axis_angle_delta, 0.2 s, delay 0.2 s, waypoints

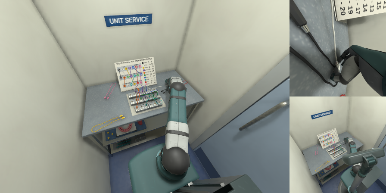R 744 -415 1, 8 -58 -81, 99 14 0, 12, tips 18 28 107, 18 66 108, 6 44 75. Base. Head -19 47. Camera 16 147 740, 65 -22 -73, -32 -95 0

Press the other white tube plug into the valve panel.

position: 0.0 0.0 0.1; gripper: 0.5; thumb: 0.0 0.5 0.0; index: 0.1 -0.7 0.0; middle: 0.0 0.0 0.0
base: -0.1 0.0 0.0
head: 0.3 0.0
